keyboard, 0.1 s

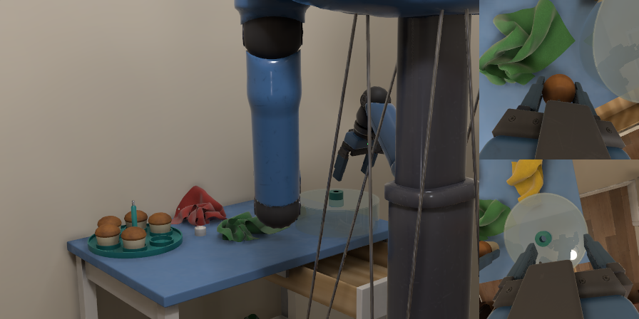R 298 435 1897, -22 92 32, 83 0 56, 94. L 97 514 1778, 1 96 27, 100 0 -4, 57. Base. Camera 1401, -1 20 98, 100 3 0

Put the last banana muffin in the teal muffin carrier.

L> a18 r4 s5 e1 x1
